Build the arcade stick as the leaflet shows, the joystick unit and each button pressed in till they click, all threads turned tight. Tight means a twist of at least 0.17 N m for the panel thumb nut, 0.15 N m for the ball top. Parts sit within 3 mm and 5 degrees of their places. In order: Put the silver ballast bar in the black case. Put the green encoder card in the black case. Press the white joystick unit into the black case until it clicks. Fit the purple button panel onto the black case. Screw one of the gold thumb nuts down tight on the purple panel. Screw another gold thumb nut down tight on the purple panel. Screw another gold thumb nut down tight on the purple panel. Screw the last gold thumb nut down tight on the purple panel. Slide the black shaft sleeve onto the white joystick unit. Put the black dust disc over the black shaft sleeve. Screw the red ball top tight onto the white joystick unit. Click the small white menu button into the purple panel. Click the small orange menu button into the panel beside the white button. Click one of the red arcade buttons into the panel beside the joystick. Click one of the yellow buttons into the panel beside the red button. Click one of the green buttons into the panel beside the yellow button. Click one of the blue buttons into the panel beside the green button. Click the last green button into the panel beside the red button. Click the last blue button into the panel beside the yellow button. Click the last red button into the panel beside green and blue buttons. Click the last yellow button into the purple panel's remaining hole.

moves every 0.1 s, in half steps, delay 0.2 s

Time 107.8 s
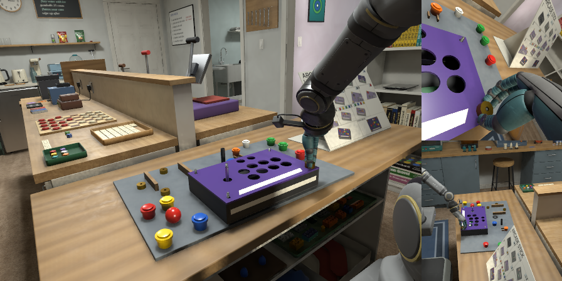C518 R559571406499600500546501589018t512525604i520555605m505556605e559483316

Rt500499500i500502500m500502500
R500502502t500499500i500503500m500503500
Rt500498500i500503500m500504500
Rt500497500i500503500
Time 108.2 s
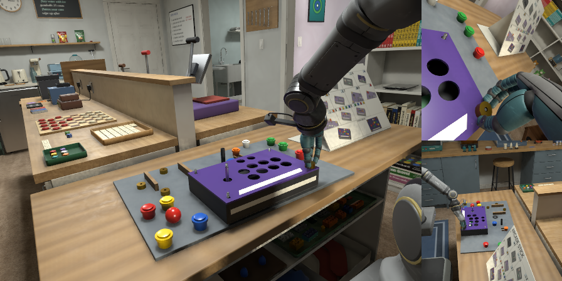C518 R559570406500600501562499579023t511522604i520557605m506558606e559484319

hold
Rt502502500i500498500m500498500
R500506502t501506500i500495500m500494500
R500508502t501505500
Rt501500500i500495500m500494500
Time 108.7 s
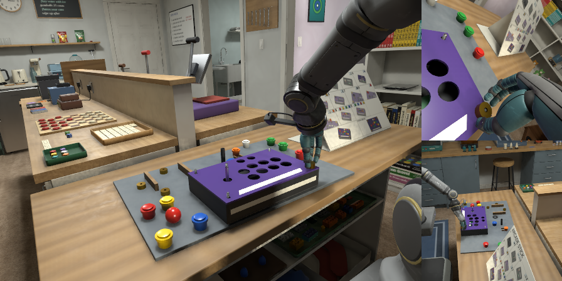C518 R559570407500600501562499579027t511520604i520559605m506560606e559484319

Rt501502499i499498499m500498499
Rt502515496i499494498m499494497
Rt503526490i498489496m499489495
R498504500500510500500t503531487i498487495m499487494
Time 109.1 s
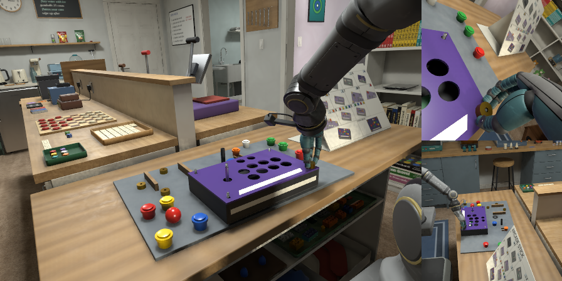C518 R559571407500600501562499579019t513522604i520554605m505554605e559484319

R500504502500522500500i498487495
R500504502500532500500i498486495m500487494
R500504502500538500500
R500504502500540500500
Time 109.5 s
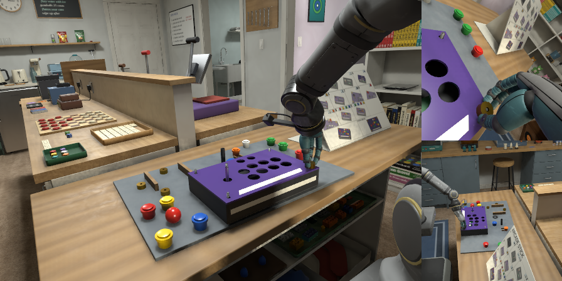C518 R559571407500600501568499573016t511525604i520553605m505554605e559484321

R500504502500540500500i497487496
R500504502500540500500
R500504500500540500500
R502504500500540500500e506510527
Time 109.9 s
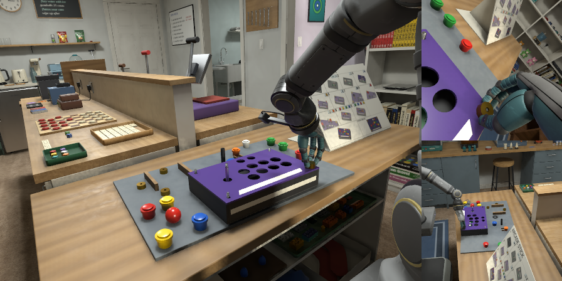C518 R559571407500600501582499557016t510525604i520553605m506554605e559485325

R502504500500540500500t507529487m499486494
R502504500500540500500
R502504500500540500500
R502504500498540500500
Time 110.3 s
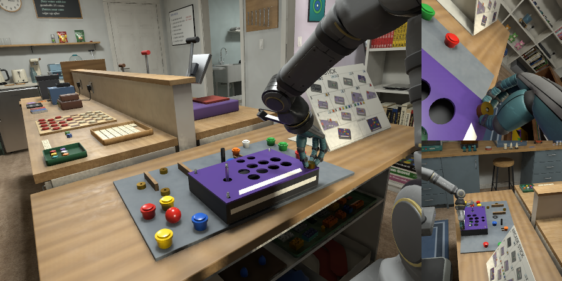C518 R559571407500600501592499540016t510525604i520553605m505554605e560487329

R502504500498540500500
R502504500498540500500t508529488i497487495
R502504500500540500500
R502504500500532500500
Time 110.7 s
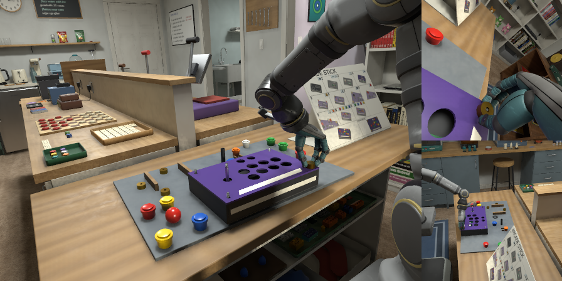C518 R559571407501600500599499517016t510525604i520553605m505554605e559489335

hold
hold
hold
hold
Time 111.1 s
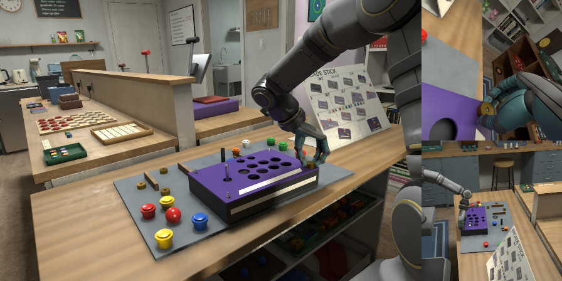C518 R559571407501600500600499504016t510525604i520553605m505554605e559491338

R500504500500510500500
R500504500500520502500
R500504500500530502500t509528487i498487495
R500504498500534500500
R500504498500534500500
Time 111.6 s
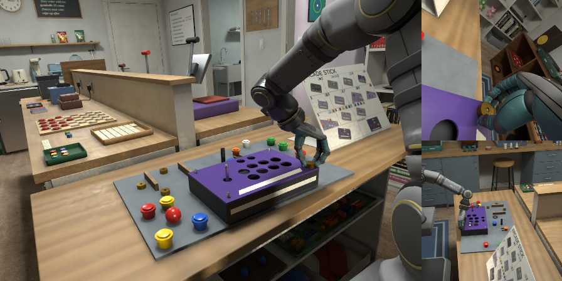C518 R559571407500600501600500498016t509525604i520553605m505554605e559492339

R500504500500534500500
R500504500500534500500t510529488i498486495
R500504500500534500500
hold
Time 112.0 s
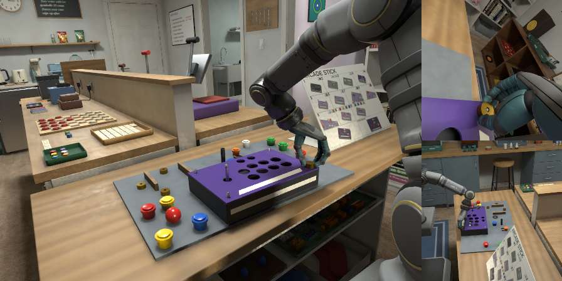C518 R559571407501600501598500480016t509525604i520553605m505554605e558494343

Rt512528487
hold
R500502500500504502500t513527489i496488496m499486494
Rt513526489
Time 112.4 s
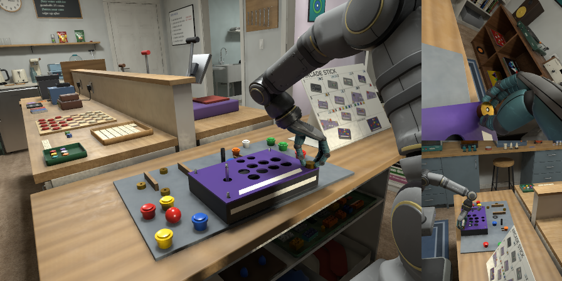C518 R559571407501600501595499468016t508525604i522552605m505555605e558495345

Ri496488495
R502504500500502500500t513525489m500487494
Rt507513496i498493497m500494497
R500502502500502500500t499500500i501499500m500501500
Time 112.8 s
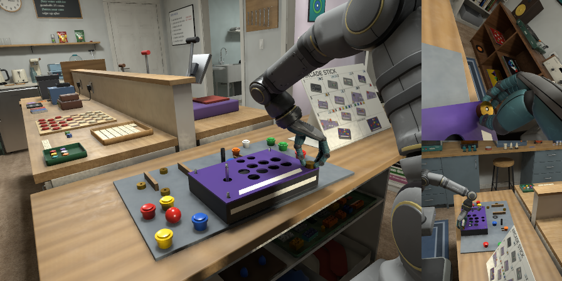C518 R559571407500600501595500467016t509525604i521554605m505554605e558495344

Rt499499500i501500500
R500502502500502500500t500499500i500501500m500502500
Rt501499500i500502500m500502500
Rt501498500i500503500m500503500
Rt502493500i499507500m500508500
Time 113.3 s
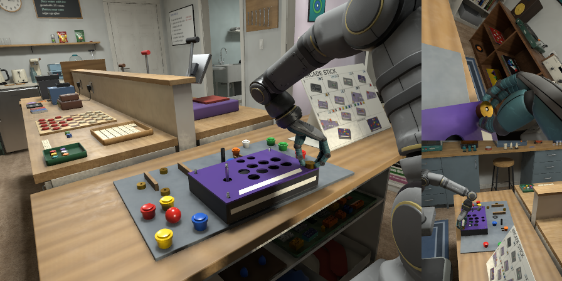C518 R559571407500600501594500466021t508523604i522556605m505557605e558496345

Rt503493500i499506500m500506500
Rt503495500i499504500m500503500
Rt502499500i499501500
R500498502t501499500i499501500m500501500
R500476500500492500500m500501500
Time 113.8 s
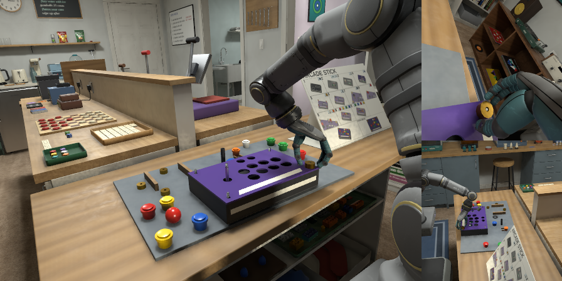C518 R559571407500600501594500466034t511516604i521562605m505563605e558496345

R498454500500480500500
R488442502500456500500t501500500
R476446504500436500500
R458462506500422500500
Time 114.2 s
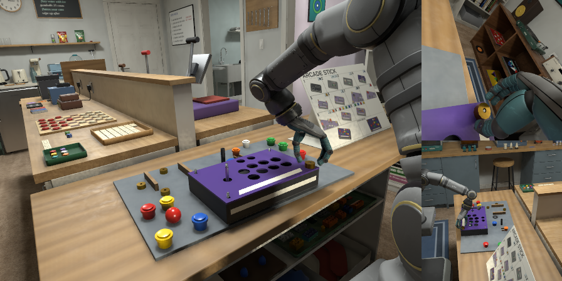C518 R559567407500600501596500472035t512516604i520563605m505563605e558493341

R445478509500416498500
R431494509500412498500
R423504510500412498500
R417508511500412500500e499486468
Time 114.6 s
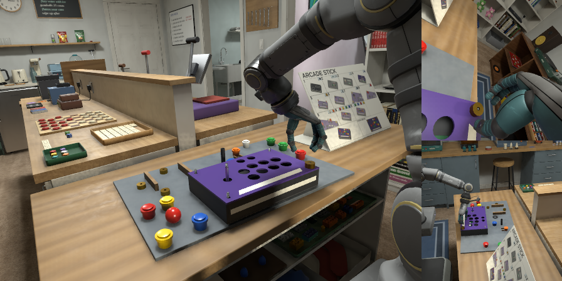C518 R552560408500600501599500512035t513516604i520563605m505563605e557489333

R415510513500412500500
R417510513500414500500
R415512513500412500500
R415510513500412500500
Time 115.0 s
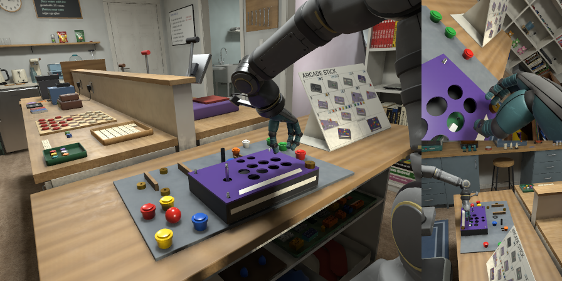C518 R540561409501600500582499557035t513516604i520563605m505563605e557487329

R413510513500412500500
R411512512500414502500
R405512513500414502500
R397512516500414502500
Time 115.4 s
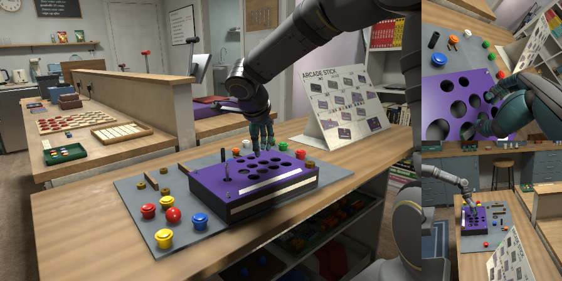C518 R528562411501600500552499586035t513516604i520563605m505563605e556486327

R387514517500412500500
R372516520500412500500
R358518522500414502500e502538577
R342518524500424502500
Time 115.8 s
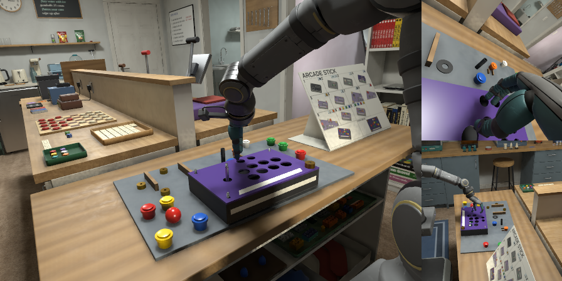C518 R510564413501600500501500600035t513516604i520563605m505563605e556488331

R334518526500434502500
R328520527500444502500
R328522525498450502500
R336526525498456502500
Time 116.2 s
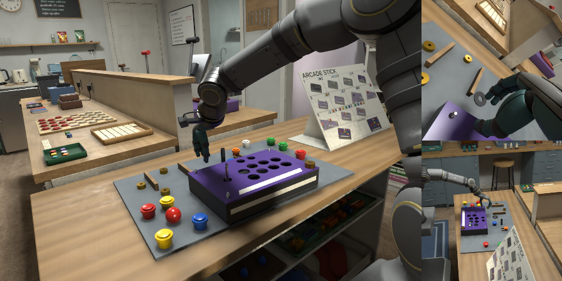C518 R485566417501600501460500592035t513516604i520563605m505563605e552497346

R351532521500462502500
R391544515500472502500
R433554510
R468544505500492502500
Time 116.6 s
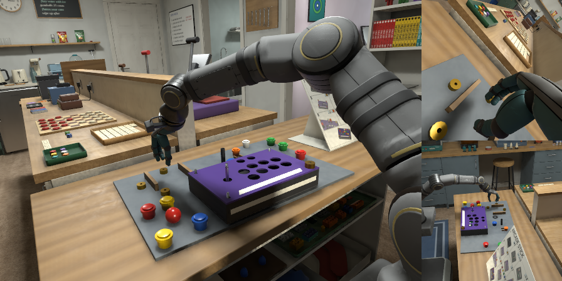C518 R462569420501600500441500581035t513516604i520563605m505563605e542509355

R488528504
hold
R500506502500500500500
hold
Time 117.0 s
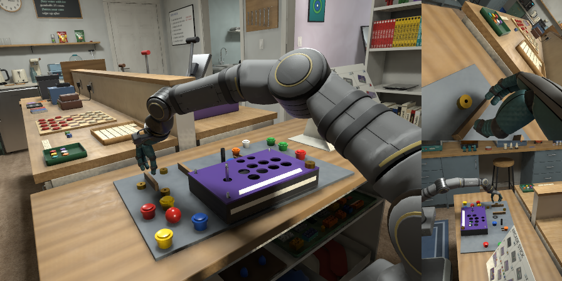C518 R453575421500600501435500576035t513516604i520563605m505563605e536518358

hold
R502502500
hold
B501499500
B507493500
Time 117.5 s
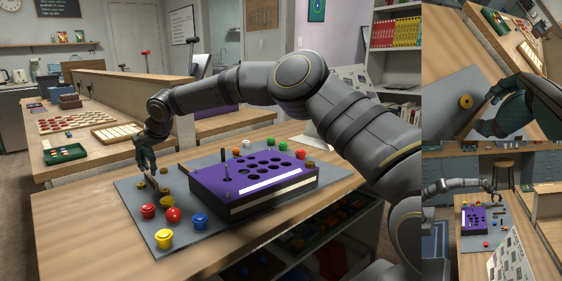C518 R453576421500600500435500576035t513516604i520563605m505563605e536518358

B517482500
B527472499
B532467499
B529470499
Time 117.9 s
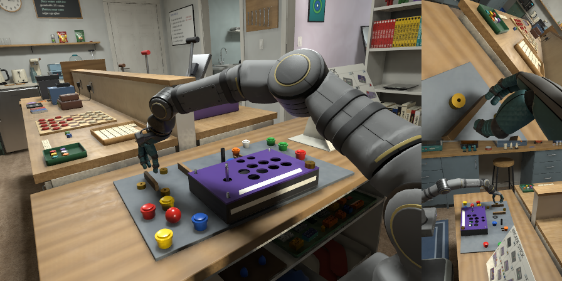C518 R456575429500600501435500576035t513516604i520563605m505563605e538518367

B519480500
hold
hold
hold
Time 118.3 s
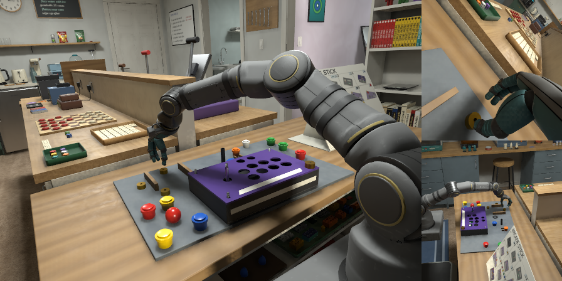C518 R458577443501600500435500576035t513516604i520563605m505563605e543515378

hold
hold
hold
hold
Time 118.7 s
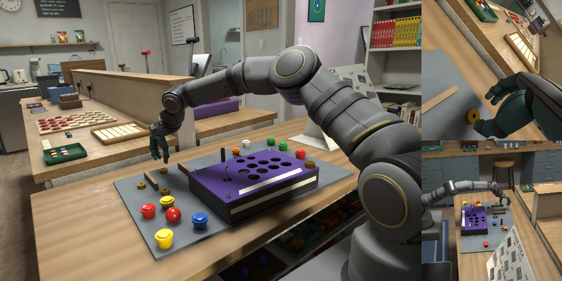C518 R459576442501600500435500576035t513516604i520563605m505563605e544515378

R508522497
R510542496t500502500i500497500m500497500
R510554496t500508500i500492500m500492500
R508552497t500506500i500493500m500493500
R506534497500500502500i500498500m500498500
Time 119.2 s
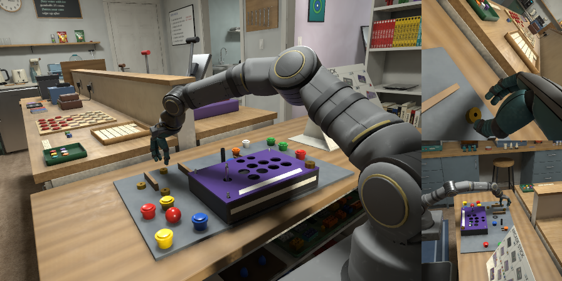C518 R459579442501600500435500576033t513517604i520561605m505562605e544516378

Rt500499500i500498500m500499500
Ri500499500m500495500
Ri500499500m500495500
R504502497i500499500m500499500
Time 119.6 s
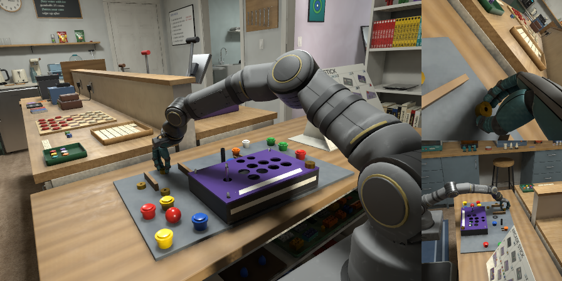C518 R459585442500600500435500576023t513521604i520557605m505557605e544517379

Rt500505499i500497499m500500499
Rt501506499m500500499
Rt500505499
R506484497500494500500
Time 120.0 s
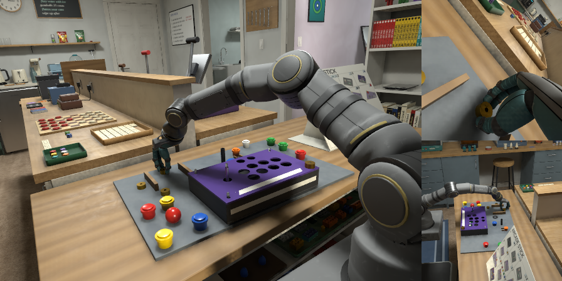C518 R459585442500600500435500576021t513521604i520555605m505555605e544517379

R510456496500484500500t500504500i499497500m500498500
R526436496500464500500t501505499m500497499
R552430496500444500500t501506499i499496499
R582438495500428500500
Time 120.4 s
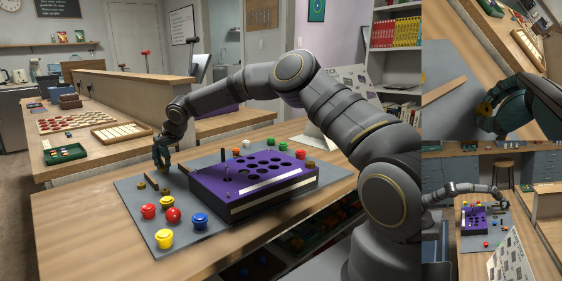C518 R460580441500600500430500571020t513522604i520555605m505554605e546516379

R609450495498418500500t501507499i500495499
R627458495498414502500t501508498i500495499m500497499e600544533
R639464493498412502500t501509498e591552528
R651466493498414502500t500510498i499493498m500495499e580552520
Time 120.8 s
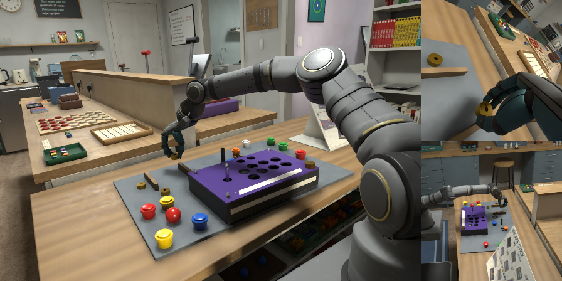C518 R474572441501600500408501538019t513522604i520554605m505554605e562518383

R661466491500416502500
R669464492498422502500
R675464491498432500500
R677464491498442500500
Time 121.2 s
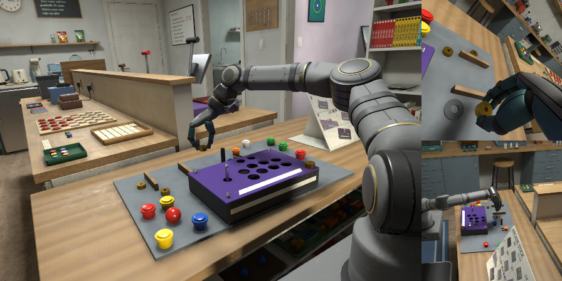C518 R494567440500600501400500499019t512522604i520554605m505553605e575523385

R676464489498454498500
R668468490498464500500t502511497e543506487
R654476490498472498500e536508486
R626496491498480498500
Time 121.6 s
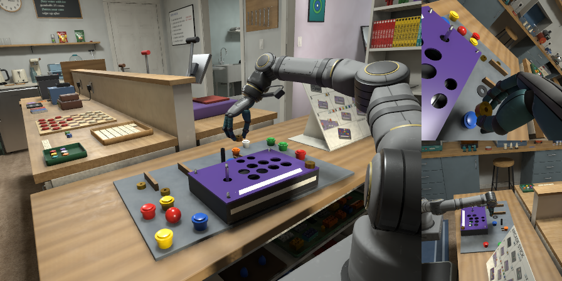C518 R524560439499600501406500467019t512522604i520554605m505553605e589524382

R588520492498486498500
R552532496
R524528498t501509498i499495499m500497499
Rt501507499
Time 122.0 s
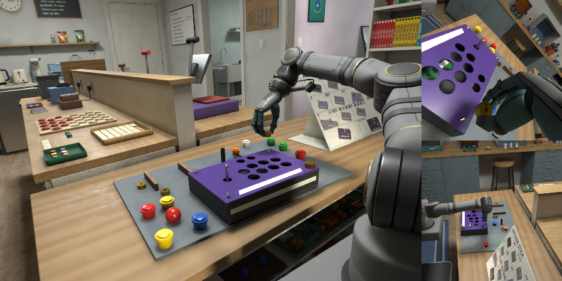C518 R540560439499600500409500458018t513522604i520554605m505553605e595526380

R506508497
hold
Rt501508498i499496499
R504504497
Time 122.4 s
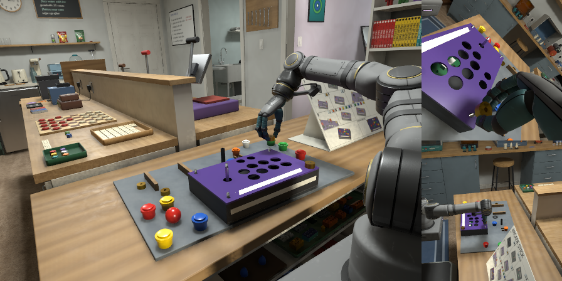C518 R541562439500600500409500458019t513522605i520554606m506553605e595527380

R502512498
R500520498
R500530498
R500532498
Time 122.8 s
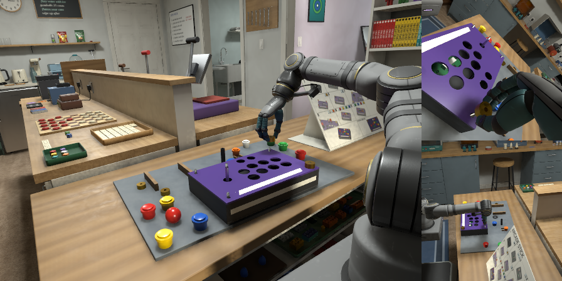C518 R541564439500600500409500458019t513522604i520554606m506553605e596527380

R502530498
R504524499
R504516499
hold
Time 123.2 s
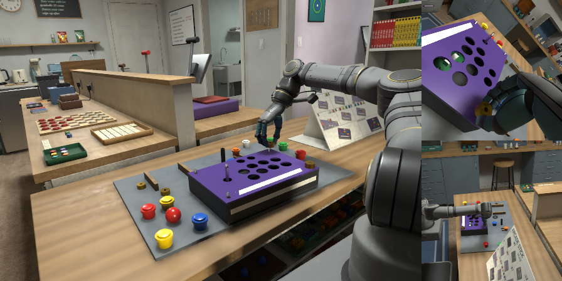C518 R540568439500600500409500458019t513522604i520554606m506553605e596529380

hold
R504504497
hold
hold
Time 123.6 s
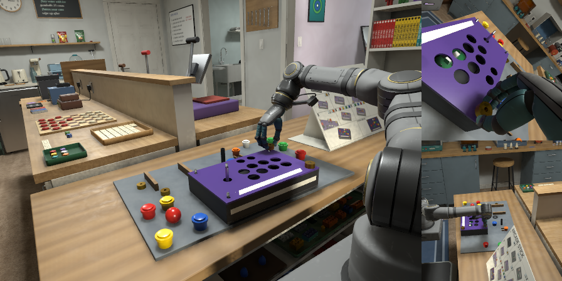C518 R540569439500600500409500458019t513522604i520554606m506553605e597529380

R504506497
R504510497
R504510499500508500500
R504508499500522500500
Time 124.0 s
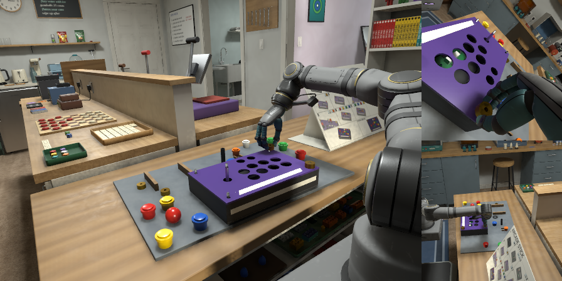C518 R540569439500600500409500458019t513522604i520554606m506553605e597529380

R504504497500548500500t502509498i500494498
R504504497500574500500t502510498m499495498
R504504497500604500500i499494498e553450437
R504504497500626500500
